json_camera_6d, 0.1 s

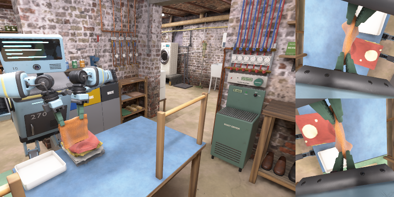R -426 121 839, 21 93 30, 71 6 -70, 10. L -356 95 906, 2 100 10, -71 -5 70, 8. Base. Camera 1478, 1 -95 -32
{"right": {"position": [-0.426, 0.121, 0.839], "rotation": [0.669, -0.355, 0.653, 0.714, 0.065, -0.697], "gripper": 0.010}, "left": {"position": [-0.356, 0.095, 0.906], "rotation": [-0.703, 0.081, -0.707, -0.711, -0.055, 0.701], "gripper": 0.008}, "base": [0.000, 0.000, 0.000]}

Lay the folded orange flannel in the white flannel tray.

{"right": {"position": [-0.426, 0.121, 0.838], "rotation": [0.669, -0.354, 0.654, 0.715, 0.064, -0.696], "gripper": 0.005}, "left": {"position": [-0.356, 0.095, 0.906], "rotation": [-0.701, 0.082, -0.708, -0.713, -0.054, 0.699], "gripper": 0.005}, "base": [-0.008, -0.030, 0.001]}
